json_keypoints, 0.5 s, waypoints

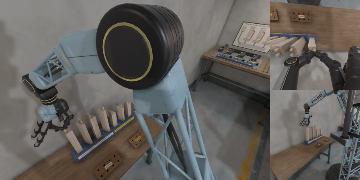R 440 517 357, -5 5 -100, -58 81 7, 0, tips 0 -12 176, 30 116 165, 0 7 178, -30 116 165. Base. Camera 25 193 908, 76 -10 -64, -13 -99 0
{"arm": {"points": [446.3, 510.7, 476.6, 445.7, 508.5, 356.2, 434.1, 524.7, 357.6], "thumb": [0.0, -12.4, 175.8], "index": [30.3, 115.8, 164.6], "middle": [0.0, 7.2, 178.3], "ring": [-30.3, 115.5, 164.8]}, "base": [0.0, 0.0, 0.000]}

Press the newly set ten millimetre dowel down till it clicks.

{"arm": {"points": [445.9, 510.1, 451.6, 445.6, 508.0, 331.2, 433.7, 524.4, 332.6], "thumb": [0.0, -7.4, 173.8], "index": [30.3, 114.8, 164.5], "middle": [0.0, -1.9, 174.2], "ring": [-30.3, 119.0, 162.4]}, "base": [0.1, 0.0, 0.000]}
